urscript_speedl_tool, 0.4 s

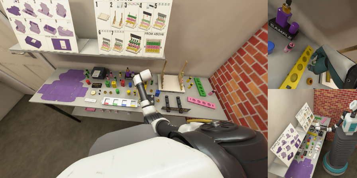R 114 646 529, 12 99 -1, 18 -1 98, 12, tips 15 28 124, 15 66 126, 6 44 74, -10 41 66, -22 39 60. Base. Head -14 55. Camera 711, 0 82 57, 100 0 0

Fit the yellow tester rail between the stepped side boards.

speedl(in_tool([0.025, -0.011, 0.036, 0.04, -0.01, 0.13]), a=5)
rq_move(223)
set_thumb([0.000, 0.000, 0.000])
set_index([0.000, 0.000, 0.000])
set_middle([0.000, 0.000, 0.000])
set_ring([0.000, 0.000, 0.000])
set_little([0.000, 0.000, 0.000])
set_base([0.000, 0.000, 0.000])
set_head([0.00, 0.00])
